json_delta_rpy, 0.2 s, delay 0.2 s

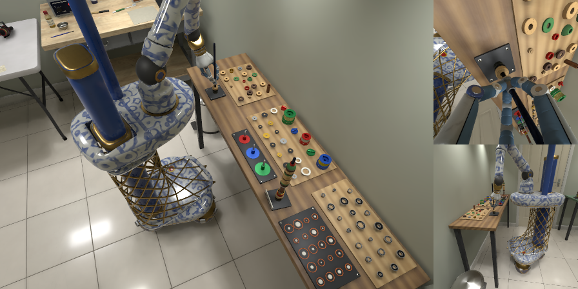R 400 71 874, 17 -37 -92, 39 -83 40, 11, tips 0 -7 146, 16 9 150, -11 10 148. Base. Camera -251 -774 1760, 37 46 -81, 77 -63 -1

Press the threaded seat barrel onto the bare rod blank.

{"arm": {"position": {"x": 0.1, "y": 0.0, "z": -12.3}, "grip": 0.00, "thumb": {"thumb_x": 0.0, "thumb_y": 2.5, "thumb_z": 0.2}, "middle": {"middle_x": -2.0, "middle_y": 0.9, "middle_z": 1.0}}}
